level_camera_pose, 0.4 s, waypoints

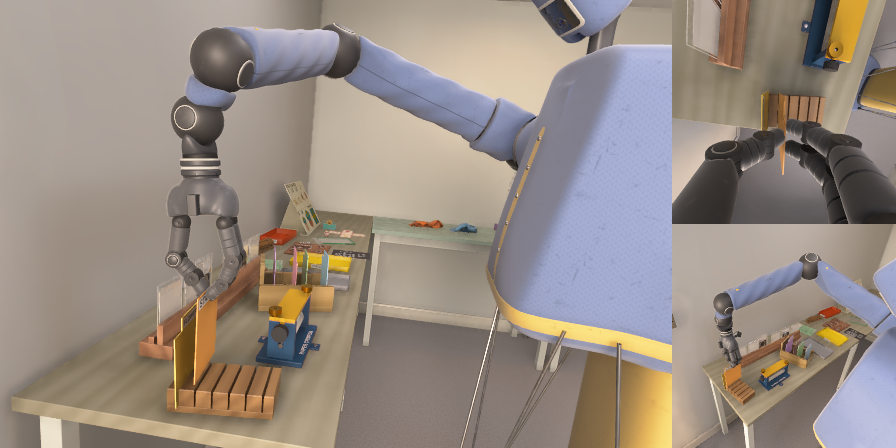R -192 224 606, 9 100 0, 100 -9 -1, 0, tips 0 -10 176, 15 10 178, -15 10 178. Camera 428, 2 17 99, 100 -9 0
R452556402509600500600491499000t500500500i500500500m500500500

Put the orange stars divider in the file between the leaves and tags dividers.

R453528403509600500600491499000t500511495i500491497m500493497
